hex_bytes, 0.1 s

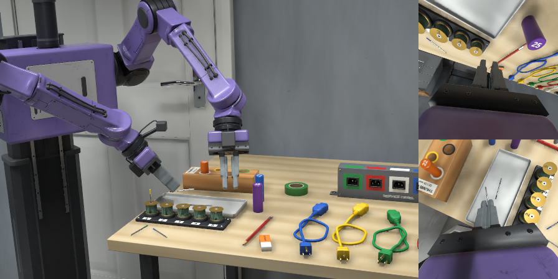R -112 463 1420, 65 76 6, 20 -9 -98, 2. L 31 425 1295, 0 89 -45, 100 0 -2, 13. Camera 1298, -1 24 97, 100 4 0

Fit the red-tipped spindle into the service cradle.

81085C7E37E580D62AF2C800800800800800800DBD
